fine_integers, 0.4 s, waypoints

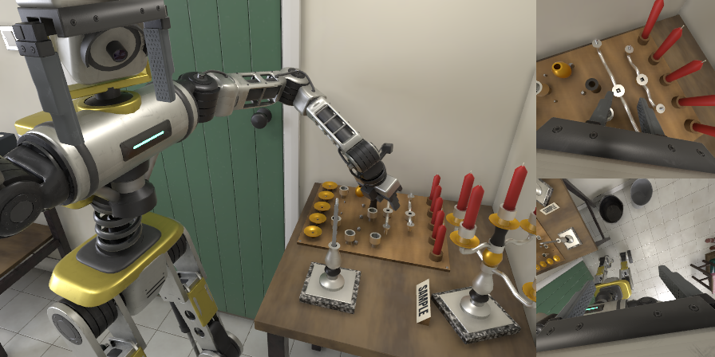R 286 -187 533, 0 0 -100, 0 -100 0, 110. L 450 482 69, 27 49 -83, 88 -48 1, 43. Base. Camera 571 -433 648, -41 77 -50, 89 45 -3
28553,-18720,53265,-31398,18,-9,11000,45020,48250,6865,-23687,-14046,-7261,4256,0,0,0

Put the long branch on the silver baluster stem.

28556,-18715,53256,-31398,18,0,11000,45042,51440,4961,-21378,-16707,-6379,4255,-9,0,1
